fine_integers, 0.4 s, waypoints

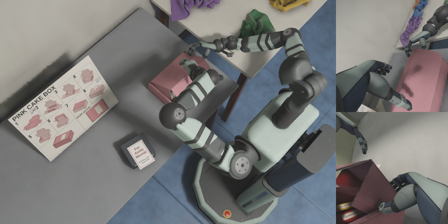R 553 -125 110, 5 90 -43, 77 24 60, 48, tips 14 9 104, 18 70 105, 3 70 105, -11 71 102. L 476 3 224, 17 1 -99, -90 41 -15, 81, tips 12 11 103, 18 -89 104, 3 -89 106, -11 -90 103. Base. Camera 42 614 1585, 25 -28 -93, -71 -70 2
55316,-12457,11042,-10344,-21211,-13699,4843,1429,910,10437,1762,7013,10494,318,7013,10492,-1068,7094,10167,47628,333,22417,-16236,25102,-1248,8060,1246,1060,10320,1789,-8919,10413,330,-8913,10575,-1089,-9039,10256,0,0,0

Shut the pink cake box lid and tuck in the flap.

55195,-12435,10096,-10389,-21269,-13604,4191,1221,1216,10441,1762,6515,10495,321,6818,10494,-1012,7008,10208,47873,235,22319,-16219,25104,-1234,8060,1245,1045,10304,1785,-8923,10366,334,-8835,10524,-1084,-9034,10260,7,-10,-1
